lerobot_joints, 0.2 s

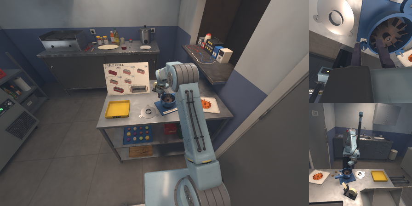R joints -7 46 -1 79 -11 60 -55, 674 71 1015, 6 5 -100, 66 -75 0, 33. Torso joints 591. Base. Head -6 44. Camera 21 177 1582, 71 -7 -70, -10 -100 0
{"j1.pos": -6.6, "j2.pos": 45.5, "j3.pos": -1.4, "j4.pos": 79.2, "j5.pos": -11.4, "j6.pos": 60.1, "j7.pos": -54.6, "grip.pos": 46, "t1.pos": 591.2, "forward.pos": 0.0, "left.pos": 0.0, "turn_left.pos": 0.0, "pan.pos": -5.6, "tilt.pos": 44.2}

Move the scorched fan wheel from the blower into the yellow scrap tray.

{"j1.pos": -1.3, "j2.pos": 46.6, "j3.pos": 0.2, "j4.pos": 76.5, "j5.pos": -12.4, "j6.pos": 61.8, "j7.pos": -61.9, "grip.pos": 41, "t1.pos": 591.1, "forward.pos": 0.0, "left.pos": 0.0, "turn_left.pos": 0.0, "pan.pos": -5.6, "tilt.pos": 44.2}
